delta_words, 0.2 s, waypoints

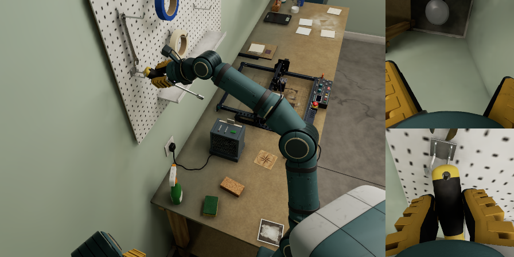R -152 588 758, -82 44 37, 24 -32 92, 28. L -201 707 160, 0 100 0, -42 0 -91, 87. Camera 1321, -5 75 66, 100 7 0

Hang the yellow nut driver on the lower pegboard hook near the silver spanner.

R left 1 down 2 away 1 tipright 1 open 27 L right 0 open 1
